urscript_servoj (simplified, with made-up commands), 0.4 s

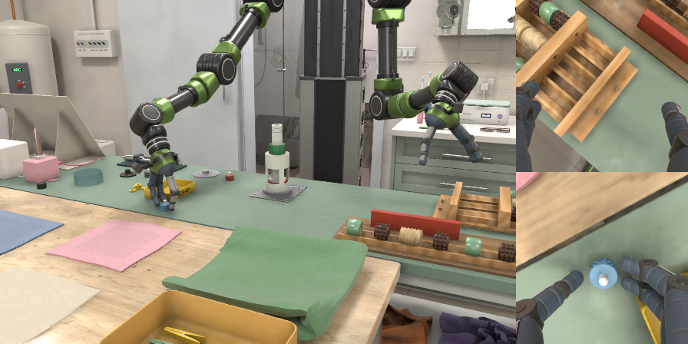R joints 13 45 32 41 -70 93, 718 -296 22, 0 0 -100, -48 -88 0, 39, tips 0 -29 145, 12 28 147, -12 28 147. L joints 39 -2 118 45 -94 80, 486 433 143, 44 24 -87, 47 -88 0, 126, tips 0 75 145, 12 -74 147, -12 -74 147. Torso joints 716. Base. Camera 1768 370 465, -90 -33 -28, -34 94 -2
right: servoj([0.2249, 0.7904, 0.5532, 0.7202, -1.2242, 1.6290])
right: rq_move(175)
right: set_thumb([0.000, -0.029, 0.145])
right: set_index([0.012, 0.028, 0.147])
right: set_middle([-0.012, 0.028, 0.147])
left: servoj([0.6853, -0.0302, 2.0542, 0.7838, -1.6386, 1.3922])
left: rq_move(0)
left: set_thumb([0.000, 0.075, 0.145])
left: set_index([0.012, -0.074, 0.147])
left: set_middle([-0.012, -0.074, 0.147])
set_torso([0.716])
set_base([0.000, 0.000, 0.0000])

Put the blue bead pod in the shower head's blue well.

right: servoj([0.2246, 0.7934, 0.5454, 0.7220, -1.2196, 1.6257])
right: rq_move(201)
right: set_thumb([0.000, -0.023, 0.145])
right: set_index([0.012, 0.022, 0.147])
right: set_middle([-0.012, 0.022, 0.147])
set_base([0.000, 0.000, 0.0001])
